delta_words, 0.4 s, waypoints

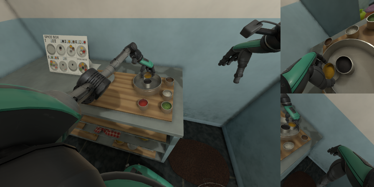R 341 250 342, 0 100 0, 10 0 100, 96, tips 15 -12 123, 21 106 124, 4 106 125, -13 107 122, -28 104 102. L 34 448 593, -1 100 0, -100 -1 -6, 35, tips 17 -12 124, 14 -79 125, 6 -45 63, -10 -43 56, -22 -42 51. Base. Camera 505, -4 73 68, 100 5 0

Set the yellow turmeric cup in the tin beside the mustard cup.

R right 1 L right 1 up 1 near 1 tipaway 0 open 4t499503500i500497500m500500500r500500500l500500500 B500500500
